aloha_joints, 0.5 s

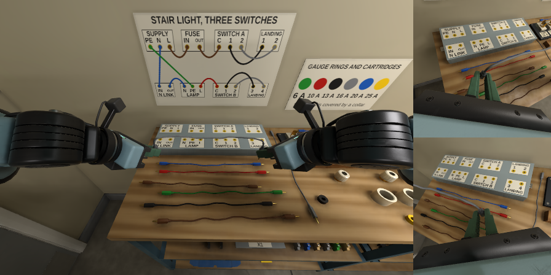R joints 134 60 -100 139 66 -61 59, 459 -159 172, 57 34 -74, 49 -87 -2, 12. L joints 138 57 -106 138 64 -58 61, 464 150 172, 58 -35 -73, -51 -86 0, 12. Torso joints 412. Base. Head 0 42. Camera 194 0 465, 74 0 -67, 0 -100 0
[2.417, 1.001, -1.842, 2.413, 1.114, -1.004, 1.062, 0.11, 2.335, 1.043, -1.741, 2.424, 1.148, -1.058, 1.036, 0.11, 0.412, 0.000, 0.000, 0.000, 0.001, 0.732]

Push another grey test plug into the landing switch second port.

[2.354, 0.752, -1.828, 2.200, 1.082, -0.974, 1.112, 0.00, 2.315, 1.071, -1.750, 2.353, 1.160, -1.024, 0.957, 0.00, 0.412, 0.000, 0.000, 0.000, 0.000, 0.732]
